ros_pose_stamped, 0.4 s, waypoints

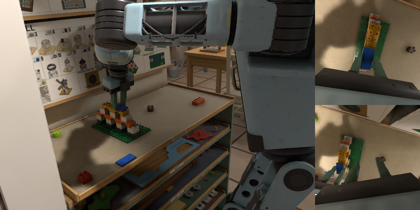R 551 -177 1010, 0 0 -100, 0 -100 0, 47. L 506 -32 933, 16 -14 -98, -44 -89 5, 31. Base. Camera 106 815 1305, 26 -89 -38, -96 -26 -5
right_pose: {position: {x: 0.5512, y: -0.1771, z: 1.0097}, orientation: {x: 1.000, y: 0.000, z: 0.000, w: 0.002}}
right_gripper: {position: 0.0466}
left_pose: {position: {x: 0.5056, y: -0.0324, z: 0.9329}, orientation: {x: 0.969, y: -0.224, z: 0.094, w: 0.048}}
left_gripper: {position: 0.0309}
base: {forward: 0.0000, left: 0.0000, turn_left: 0.000}

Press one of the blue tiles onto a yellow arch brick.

right_pose: {position: {x: 0.5517, y: -0.1769, z: 1.0094}, orientation: {x: 1.000, y: 0.000, z: 0.000, w: 0.002}}
left_pose: {position: {x: 0.5042, y: -0.0384, z: 0.9282}, orientation: {x: 0.970, y: -0.227, z: 0.085, w: 0.024}}
left_gripper: {position: 0.0000}
base: {forward: 0.0001, left: 0.0001, turn_left: 0.000}
